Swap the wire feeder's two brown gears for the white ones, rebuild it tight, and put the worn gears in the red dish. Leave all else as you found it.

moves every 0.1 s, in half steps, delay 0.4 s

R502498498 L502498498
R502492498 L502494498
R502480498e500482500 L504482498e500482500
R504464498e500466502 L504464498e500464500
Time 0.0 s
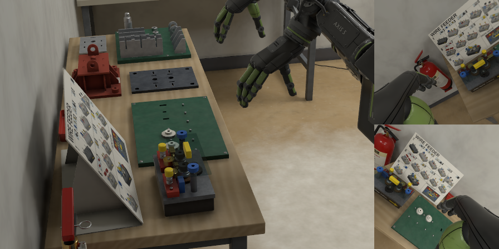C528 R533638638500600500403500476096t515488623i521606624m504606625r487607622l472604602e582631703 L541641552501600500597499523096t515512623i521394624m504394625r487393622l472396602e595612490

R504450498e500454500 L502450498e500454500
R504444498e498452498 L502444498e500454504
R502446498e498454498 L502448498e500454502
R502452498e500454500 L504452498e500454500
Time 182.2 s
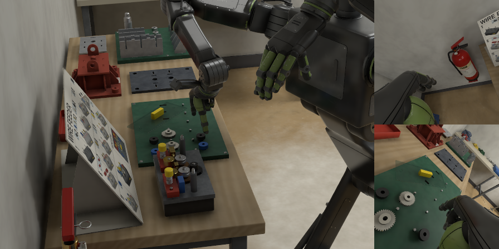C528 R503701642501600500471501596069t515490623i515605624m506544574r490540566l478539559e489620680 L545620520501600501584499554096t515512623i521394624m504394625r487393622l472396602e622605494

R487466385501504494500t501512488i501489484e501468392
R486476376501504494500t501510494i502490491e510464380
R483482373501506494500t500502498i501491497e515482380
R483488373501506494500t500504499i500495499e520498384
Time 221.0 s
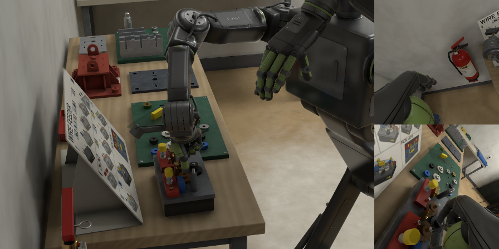C528 R494699573515599500492501600014t517527606i517567607m506543574r490540565l478539559e498624617 L545620520501600501584499554096t515512623i521394624m504394625r487393622l472396602e622605494

R501528503
R500526504
R500524504
R501522503
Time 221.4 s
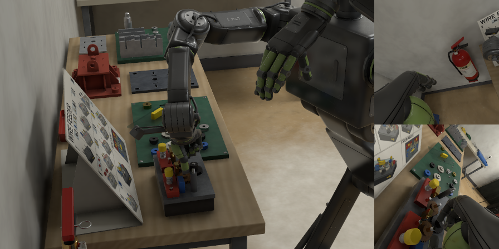C528 R494702573515599501492501600015t517526606i517568608m506544574r490540566l478539559e498626616 L545620520501600501584499554096t515512623i521394624m504394625r487393622l472396602e622605494

R499514502
hold
hold
hold
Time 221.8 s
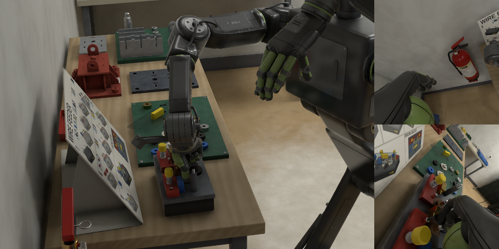C528 R494707573514599501492500600015t517526606i517568608m506544574r490540566l478539559e498629615 L545620520501600501584499554096t515512623i521394624m504394625r487393622l472396602e622605494

Rt501505500i501495500
hold
Ri501495500
Ri500495500
Rt500499499i500499499
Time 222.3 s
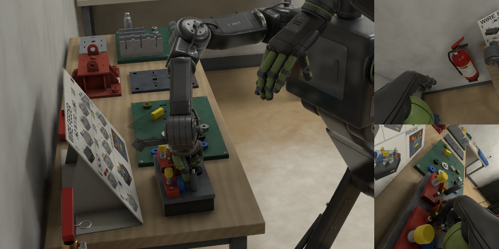C528 R494708573514599501492500600015t517526606i517568608m506544574r490540566l478539559e498629615 L545620520501600501584499554096t515512623i521394624m504394625r487393622l472396602e622605494

Rt500501498i500497498m500500498r500500498l501501498
Rt500504497i501495497m500500497r500500497
Rm500500497l501500497
R499494502t501505499i501494499m500500497r500500497l500500498
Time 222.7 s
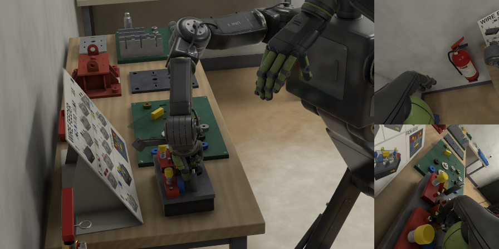C528 R494708573514599501491500600009t517529607i518563608m506544574r490540566l478539559e498629615 L545620520501600501584499554096t515512623i521394624m504394625r487393622l472396602e622605494

R499482502t501505499m500500497r500500497l500500498
R499466502i501494498m500500497r500500497l500500498
R499446502500498500500i501494497m500500497r500500497l501501498
R501434503500496500500m500500497l500501498
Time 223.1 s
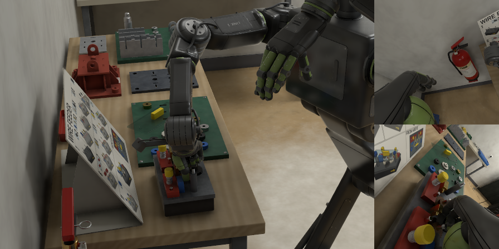C528 R494708573514599501491501600008t517530605i518562607m506544571r490540563l479539557e498629615 L545620520501600501584499554096t515512623i521394624m504394625r487393622l472396602e622605494

R500434504501494498500m500500497r500501497l500501498
R499442506501492498500t501504498m500500497l500500498
R490458518500490500500t500502498i500496498m500500497l500501498
R479470534500488500500t500501499i500497499m500500499r499502500l500501500
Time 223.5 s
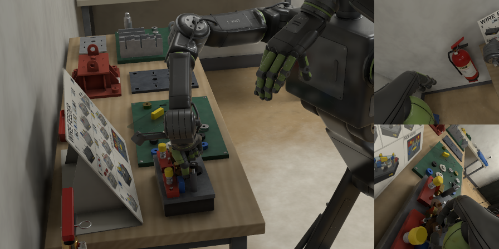C528 R494700573514599501490500600008t517531607i518562608m506544568r491540559l479540554e498624617 L545620520501600501584499554096t515512623i521394624m504394625r487393622l472396602e622605494

R465480555500486500500m500500501r499501501l500500501
R456486570500482500500m500500502
R447490586500476500500t500502499m500500502r500500501e476474577
R443492602500470500500t500502498i501496498e475472592
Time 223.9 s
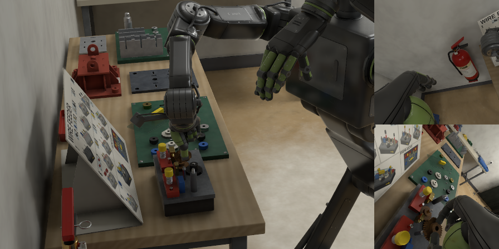C528 R492690575514599502484500599008t518531607i518562608m506544564r491541557l479541552e496618621 L545620519501600501584499554096t515512623i521394624m504394625r487393622l472396602e622605494

R442494610500466500500t500503498i501495498m500500499
R444496615500464500500t500504498i501495497r500501499l500501499
R445498618502464501500i501494497m500501498r500501498
R445498618502464501500t501505498i501493497m500501498
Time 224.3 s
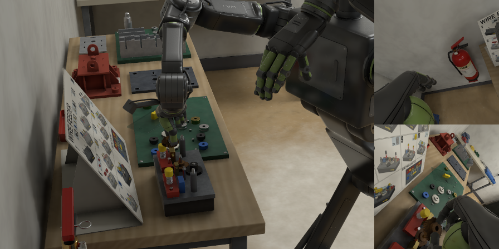C528 R482687591514599504469501595008t518531607i518562608m506544566r490542558l478541553e491612638 L545620520501600501584499554096t515512623i521394624m504394625r487393622l472396602e622605494

R445500616502464501500l500500499e510498618
R445500618502464501500t501505497e518508623
R447500617500466500500e523540634
R447502617500468500500e531562635
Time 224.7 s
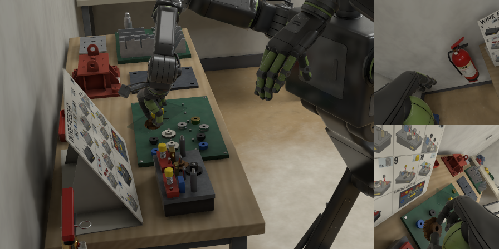C528 R470687615513599507445501583008t517531607i518562608m506545564r490543557l478542552e489610664 L545620520501600501584499554096t515512623i521394624m504394625r487393622l472396602e622605494

R445504618502472501500e539570621
R443504617501474503500e549566608
R440504613501482503500e550554587
R439504611502488501500
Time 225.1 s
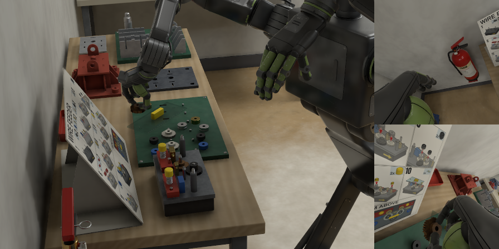C528 R458687640511599509425502566008t518531607i518562608m506545563r490543556l478542551e494617692 L545620520501600501584499554096t515512623i521394624m504394625r487393622l472396602e622605494

R434506607
R433508600
R433510584
R434510572
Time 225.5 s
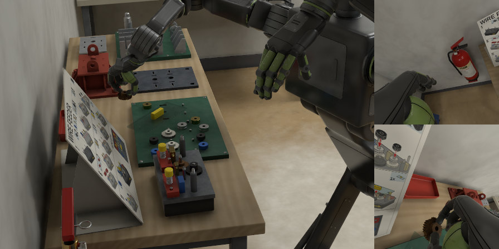C528 R444689664508599511415501553008t518531607i518562608m506545563r490543556l478542551e504629711 L545620520501600501584499554096t515512623i521394624m504394625r487393622l472396602e622605494

R433512554
R432516540
R433520523
R433524508
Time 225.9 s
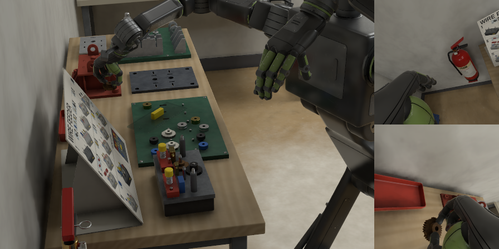C528 R429691684508599512414501551008t518531607i518562608m506545563r490543556l478542551e506631714 L545620520501600501584499554096t515512623i521394624m504394625r487393622l472396602e622605494

R433532488
R437542475
R448550469
R465552470
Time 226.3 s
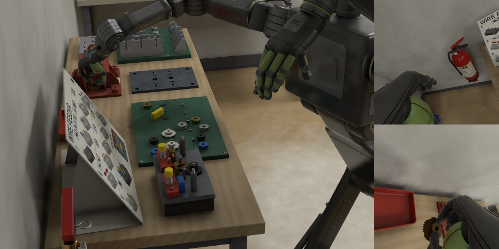C528 R415696693509599512414501551008t518531607i518562608m506545563r490543556l478542551e499631706 L545620520501600501584499554096t515512623i521394624m504394625r487393622l472396602e622605494

R481546479
R493534486
R501518494t500504498i501494497r500501499
Rt500502499i501496498
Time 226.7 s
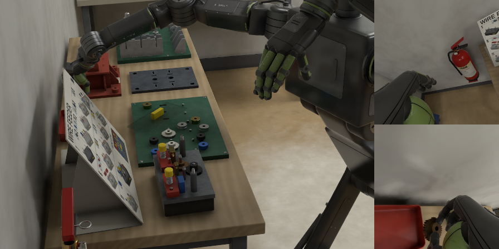C528 R402706689509599512414501551008t518531607i518562608m506545563r490543556l478542551e490636690 L545620520501600501584499554096t515512623i521394624m504394625r487393622l472396602e622605494

R502498496499500502500t500501499i501497498m500499501r500500501l501500501
R502496496m500499502r500499502l501499502
R503496497m500499503r500499503
R508500492499500502500i500497499r500499502
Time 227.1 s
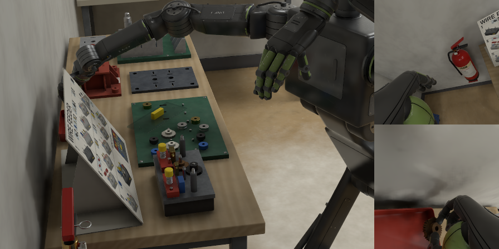C528 R400713687508599511414501552008t517531607i518562608m506545563r490543556l478542551e489640687 L545620520501600501584499554096t515512623i521394624m504394625r487393622l472396602e622605494

R512504488
R511510490
R506516496
R503522499
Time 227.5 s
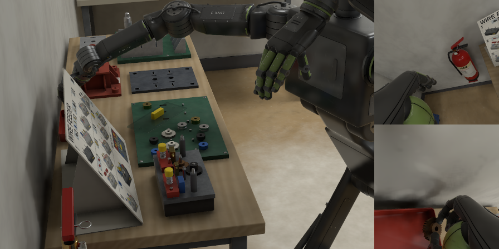C528 R400713687507599511414501551008t517531607i518562608m506544565r490542558l478541553e489639687 L545620520501600501584499554096t515512623i521394624m504394625r487393622l472396602e622605494

R503520499
R503518499
R503514499
hold
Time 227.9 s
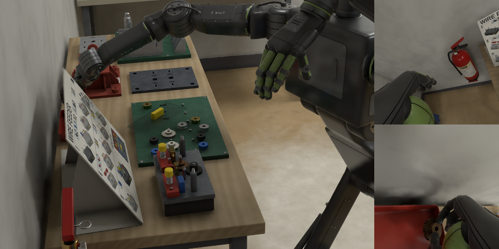C528 R402717685507599511414500552008t517531607i518562608m506544566r490542559l479541553e489641687 L545620520501600501584499554096t515512623i521394624m504394625r487393622l472396602e622605494

hold
Ri501496498
R503500499l500500501
hold
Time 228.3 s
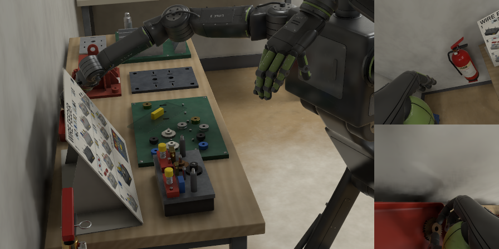C528 R402721685507599511414501552007t517531606i518562608m506544566r490542559l479541553e489643686 L545620520501600501584499554096t515512623i521394624m504394625r487393622l472396602e622605494

Rt501502499
Rr500500499l500500499
Rt500501500i500499500r500500499
Rt500499500i500501500r500500501l501500500
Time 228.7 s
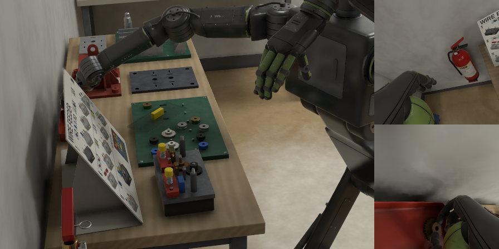C528 R402721685507599511414501552007t517531606i518562608m506544566r490542559l478541554e489643685 L545620520501600501584499554096t515512623i521394624m504394625r487393622l472396602e622605494

Rt500496501i500503500r500500501l500500501
Rt500494500i500504499
hold
Rt500498500
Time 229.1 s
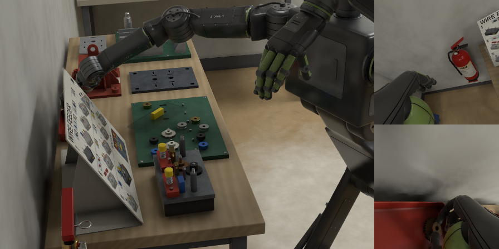C528 R402721685507599511414501552007t517531606i518563608m506544566r490542558l478541553e489643685 L545620520501600501584499554096t515512623i521394624m504394625r487393622l472396602e622605494

hold
R504492500
R504476500
R503456499i499501501m500500502r500499502l501500501
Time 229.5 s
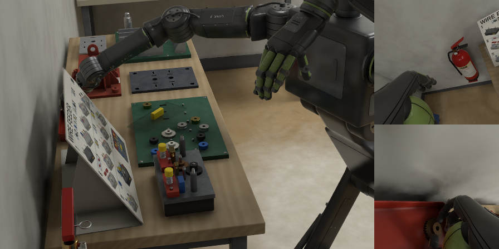C528 R402721685507599511414501551015t517525606i518567607m506544566r490542559l478541554e489643685 L545620520501600501584499554096t515512623i521394624m504394625r487393622l472396602e622605494

R504438502500502500500m500499505r500500502l500500502
R508426501500504500500m500500506r500500502l500500503
R520422509500506500500m500500505r500500502l500500502
R537426516500508500500m500500503l500500502
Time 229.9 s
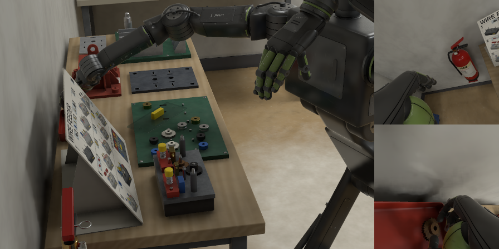C528 R402717685507599511414500552015t517526606i518567608m506544567r490542560l478541554e489641687 L545620520501600501584499554096t515512623i521394624m504394625r487393622l472396602e622605494

R556436522500510500500r500500502
R569446517500512500500i500500499m500500501r500500502
R575456502500512500500
R575464487499512497500r500499502l501499502
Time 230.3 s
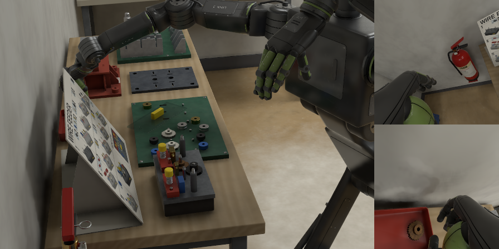C528 R405702687507599511417500555015t517526606i517568608m506544573r490541563l478540557e493633695 L545620520501600501584499554096t515512623i521394624m504394625r487393622l472396602e622605494

R574472471499512497500
R571478457501512498500l501499501
R571482441501514498500e502492501
R572484429499516497500e492484488
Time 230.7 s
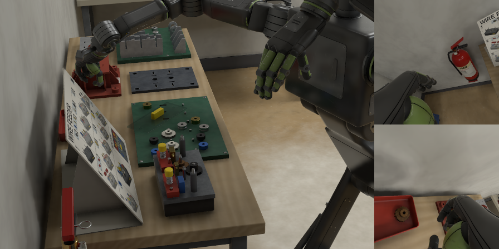C528 R420692688507599510422500562015t517526606i517568607m506543574r490541565l478540558e502630708 L545620520501600501584499554096t515512623i521394624m504394625r487393622l472396602e622605494

R574486414499520497500
R575488402501522498500
R574490390501522498500
R570492384499522497500
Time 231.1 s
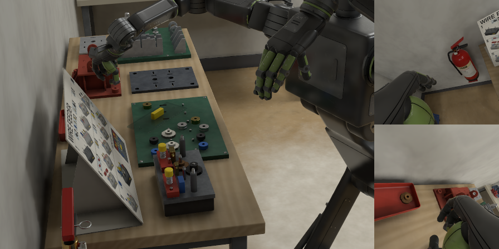C528 R435688677509599509428500570015t517526606i517568607m506543574r490540566l479539559e503629710 L545620520501600501584499554096t515512623i521394624m504394625r487393622l472396602e622605494

R569494382499524497500e454476410
R568496379499524497500e458466397
R566496378499522497500e465458385
R566496378499522497500e474456378
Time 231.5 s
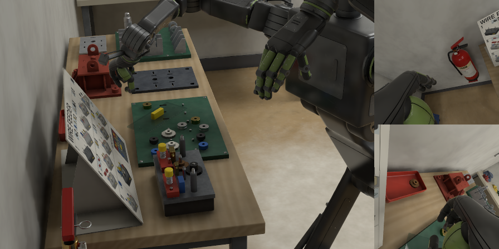C528 R450686655510599507440500580015t517526606i517568607m506543574r490540566l479539559e496625699 L545620520501600501584499554096t515512623i521394624m504394625r487393622l472396602e622605494

R566496378499522497500e483464373
R565498380498522499500e494470373
R569502382498522499500e501482376
R568502388498520499500e511484378
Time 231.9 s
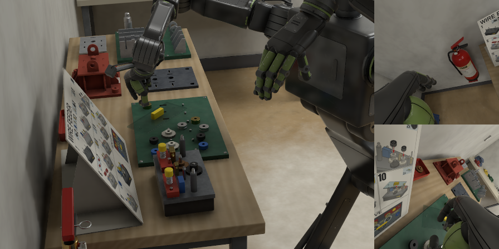C528 R464685631512599506455500589015t517526606i517568607m506543574r490540566l479539559e489617676 L545620520501600501584499554096t515512623i521394624m504394625r487393622l472396602e622605494

R566504398499516497500e517490390
R561510409498514499500e518504403
R553518427498510499500
R545524447498508499500
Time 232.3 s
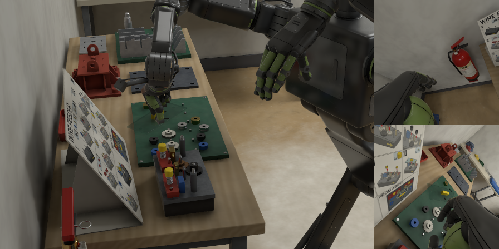C528 R478685606513599504469500595015t517526606i517568607m506543574r490540566l479539559e489612650 L545620520501600501584499554096t515512623i521394624m504394625r487393622l472396602e622605494

R528534471498506499500
R512542488498504499500
R503542499
R501536503
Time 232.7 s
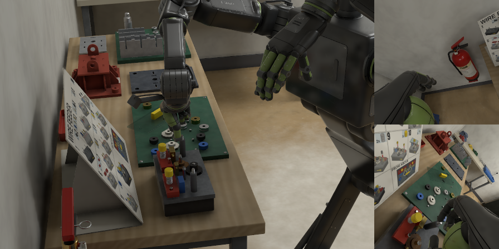C528 R490689589513599503477500597015t517526606i517568607m506543574r490540566l479539559e492614633 L545620519501600501584499554096t515512623i521394624m504394625r487393622l472396602e622605494

R501520503
hold
hold
hold
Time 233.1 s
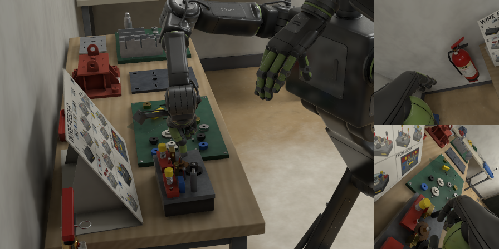C528 R491698587514599502479501598015t517526606i517568607m506543574r490540566l479539559e492619630 L545620520501600501584499554096t515512623i521394624m504394625r487393622l472396602e622605494

hold
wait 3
R500498504
hold
hold
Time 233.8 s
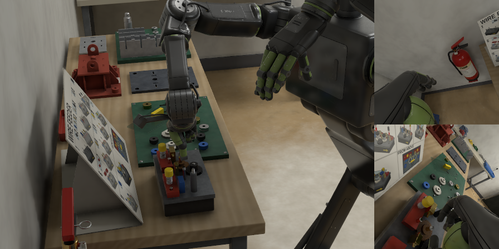C528 R491699587514599502479501598015t517526606i517568607m506543574r490540566l479539559e492620630 L545620520501600501584499554096t515512623i521394624m504394625r487393622l472396602e622605494

hold
R500510504
R499524506
R499530506
R501528503
R501526503
R501522503500500500500
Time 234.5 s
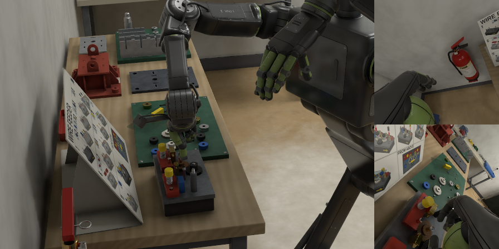C528 R491700588514599502479501598015t517526606i517568607m506543574r490540566l479539559e491621630 L545620520501600501584499554096t515512623i521394624m504394625r487393622l472396602e622605494

R501514503
Rm500500502
Ri500500501
hold
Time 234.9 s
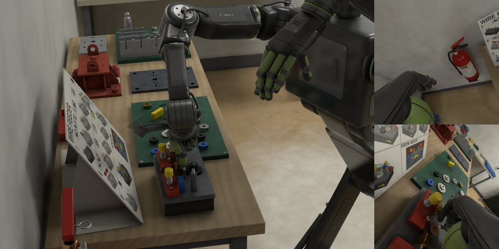C528 R491706588514599502479501598015t517526606i517568607m506544573r490540566l479539559e491625629 L545620520501600501584499554096t515512623i521394624m504394625r487393622l472396602e622605494

Rt500505500i500495500
hold
Ri501495500
Rt500502500i501495500
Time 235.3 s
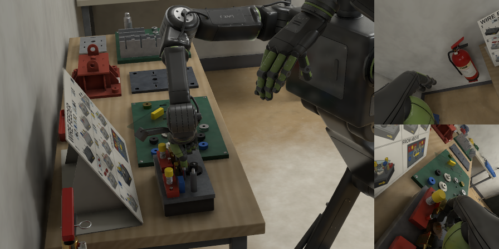C528 R491708588514599502479501598016t517526606i517568608m506544574r490540566l479539559e491625628 L545620520501600501584499554096t515512623i521394624m504394625r487393622l472396602e622605494

Rt500499499i500498499
Rt500501498i500497498m500500498r500500498l500500498
R499496502t501504497i501495497m500500497r500500497
R499482502m500500497l501500497
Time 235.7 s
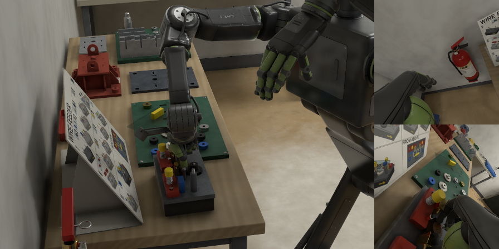C528 R491708588514599502479501598009t517530607i518564608m506544574r490540566l479539559e491625628 L545620520501600501584499554096t515512623i521394624m504394625r487393622l472396602e622605494

R499464502t501505499i501494498m500500497r500500497
R499442502t500505499m500500497r500500497l501501498
R501430503500498500500i501493498m500500497l500500498e507456509
R501430503499496502500t500506498i501493497m500500497r500500497l500500498
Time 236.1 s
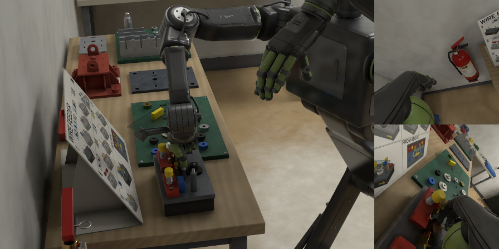C528 R491707588514599502479501598008t518530605i518563607m506544572r490540563l479539557e491625629 L545620520501600501584499554096t515512623i521394624m504394625r487393622l472396602e622605494

R499438506499496502500t500505498i501494498m500500497l500500498
R488452517t500503499i501496499m500500497r499501497l500501498
R473468532499496502500i501497499r499501499
R458480552498494504500r499502500
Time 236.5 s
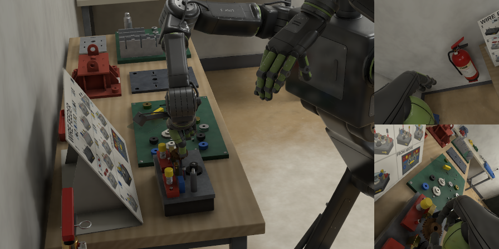C528 R491694588513599502478501598007t518530606i518561608m506544568r491540560l479540555e492617631 L545620520501600501584499554096t515512623i521394624m504394625r487393622l472396602e622605494

R447486571497492503500m500500501l500500501
R439490591497490503500r500501501
R434494607498488506500e490488603
R433496615498486506500i500496498m500500501e498490610
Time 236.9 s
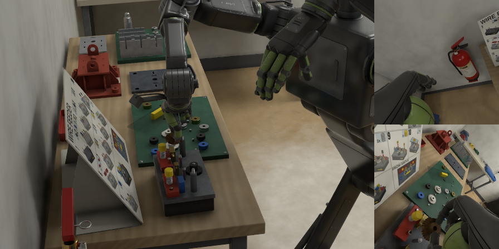C528 R486687594511599502475501597007t518531607i518561608m507544565r490541558l479541553e491612639 L545620520501600501584499554096t515512623i521394624m504394625r487393622l472396602e622605494

R435498616496486505500t500503498e504500617
R433500619495484507500t500504498i501495498m500500499r500500499l500501499e511508620
R433500619495484507500t500505497i501494497m500501498r500501498l500501498e519514617
R433502619495484507500m500500497e525532618
